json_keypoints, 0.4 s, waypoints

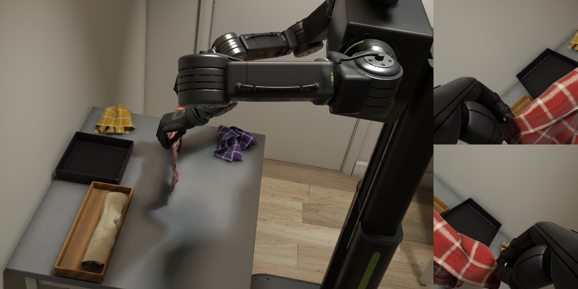R 469 -165 235, 6 4 -100, 100 1 6, 0, tips 14 38 103, 18 48 106, 4 45 104, -10 41 102, -23 43 92. L 467 32 235, 7 -3 -100, -100 0 -7, 0, tips 13 -39 102, 17 -49 105, 3 -46 104, -11 -43 102, -23 -46 92. Base. Camera 286 1093 1111, 5 -78 -63, -98 -14 11
{"right": {"points": [461.3, -169.5, 354.3, 458.5, -164.8, 234.0, 478.5, -164.6, 235.2], "thumb": [13.9, 38.2, 102.6], "index": [18.0, 48.0, 105.9], "middle": [4.0, 44.9, 104.1], "ring": [-10.1, 41.3, 102.0], "little": [-22.8, 43.0, 92.1]}, "left": {"points": [458.7, 35.5, 354.2, 457.0, 31.5, 233.8, 477.0, 31.6, 235.2], "thumb": [13.0, -39.0, 101.8], "index": [17.0, -49.4, 105.1], "middle": [2.9, -46.3, 103.9], "ring": [-10.8, -43.4, 101.9], "little": [-22.9, -45.6, 91.9]}, "base": [0.0, 0.0, 0.000]}

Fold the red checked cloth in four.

{"right": {"points": [482.7, -155.0, 355.6, 480.6, -151.0, 235.3, 500.5, -152.7, 236.5], "thumb": [14.7, 52.7, 95.5], "index": [16.8, 34.7, 100.5], "middle": [4.1, 41.8, 102.8], "ring": [-10.2, 41.7, 102.0]}, "left": {"points": [480.6, 52.6, 356.7, 479.0, 48.5, 236.4, 499.0, 48.6, 237.8], "thumb": [15.1, -51.0, 95.8], "index": [17.0, -39.1, 101.2], "middle": [3.2, -43.5, 102.7], "ring": [-10.8, -43.3, 101.9], "little": [-22.9, -45.5, 91.9]}}
